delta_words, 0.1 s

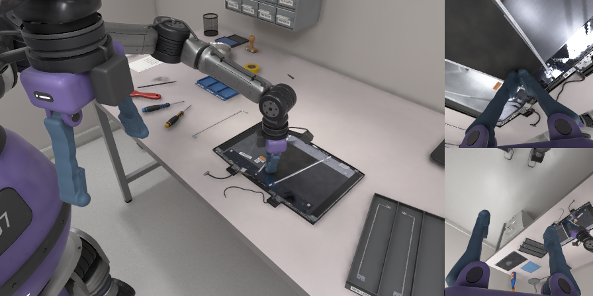R -132 235 260, 0 100 0, 34 0 94, 100. L 126 600 621, 1 100 1, 9 0 -100, 0. Camera 613, -1 65 76, 100 1 0

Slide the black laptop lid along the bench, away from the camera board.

R right 1 L left 9 down 6 near 15 tipaway 0
